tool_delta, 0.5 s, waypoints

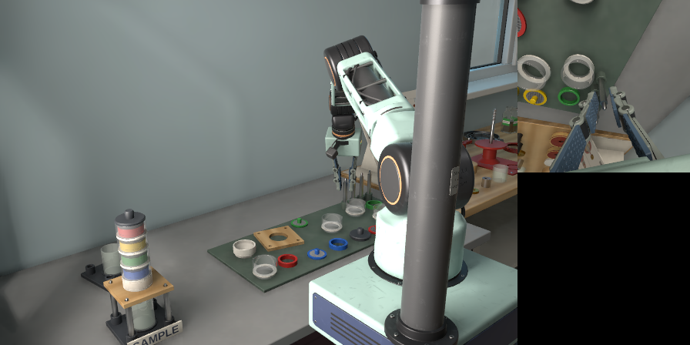R 241 566 1465, 9 95 30, -96 0 29, 23. Base. Camera 1436, -1 34 94, 100 3 0

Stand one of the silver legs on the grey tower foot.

R500500500500500500486 B500500500
